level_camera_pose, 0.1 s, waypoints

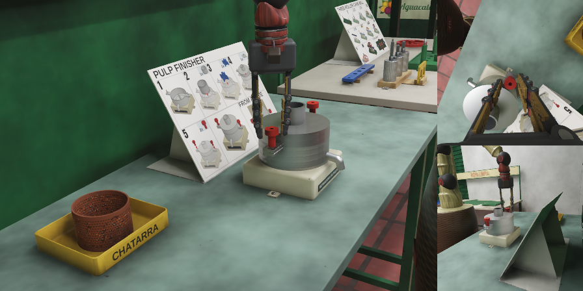R 96 339 953, 0 100 0, -100 0 0, 39. Base. Camera 510, -2 37 93, 100 5 0
R524585488500600500400500500039 B500500500

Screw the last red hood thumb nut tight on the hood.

R524585488500600500413500451039 B500501500
